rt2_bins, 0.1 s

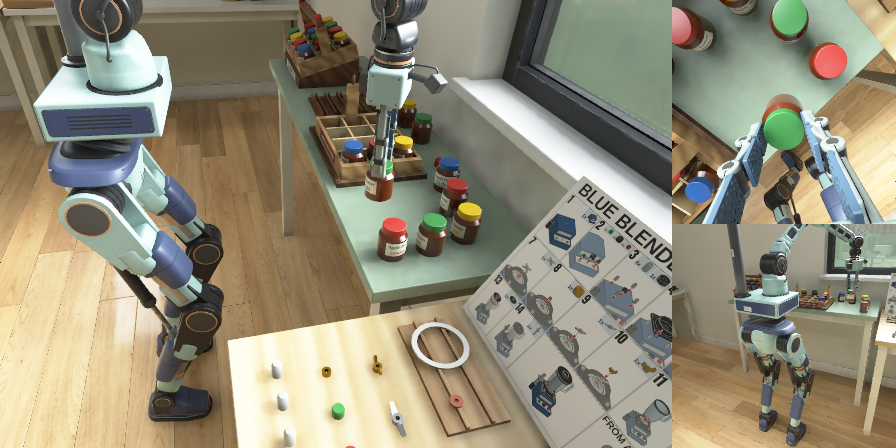R 515 -285 955, 1 0 -100, -47 -88 0, 42. Base. Camera 263 -1040 1395, 18 78 -60, 98 -19 4

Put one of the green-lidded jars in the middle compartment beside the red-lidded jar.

0 126 146 135 128 129 123 200 128 128 128
